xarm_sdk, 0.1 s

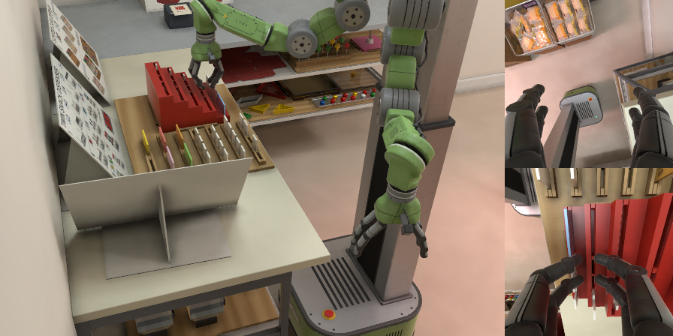R 441 -348 977, 1 -2 -100, 100 1 1, 15, tips 19 -15 147, 18 16 146, -18 16 146, -18 -16 146. L 244 507 971, 0 0 -100, 95 -32 0, 126, tips 18 74 147, 18 -74 147, -18 -74 147, -18 74 147. Base. Camera 840 1282 1872, -26 -76 -60, -95 32 2
right.set_servo_cartesian([440.8, -347.6, 976.9, 179.5, 1.4, 90.4])
right.set_gripper_position(104)
right.move_thumb(18.8, -15.5, 146.6)
right.move_index(18.4, 15.9, 146.4)
right.move_middle(-18.4, 16.3, 146.4)
right.move_ring(-18.4, -16.3, 146.4)
left.set_servo_cartesian([244.0, 506.6, 971.0, 180.0, -0.2, 71.3])
left.set_gripper_position(850)
left.move_thumb(18.4, 74.0, 146.6)
left.move_index(18.4, -74.1, 146.5)
left.move_middle(-18.4, -74.1, 146.5)
left.move_ring(-18.4, 74.1, 146.5)
base.move(0.0, 0.0, 0.0)

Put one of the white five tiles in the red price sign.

right.set_servo_cartesian([435.7, -292.6, 969.4, 179.7, 0.9, 90.4])
right.set_gripper_position(107)
right.move_thumb(18.8, -15.6, 146.5)
right.move_index(18.4, 16.3, 146.2)
right.move_middle(-18.4, 16.7, 146.2)
right.move_ring(-18.4, -16.2, 146.4)
left.set_servo_cartesian([244.1, 506.4, 971.1, 179.9, -0.2, 71.3])
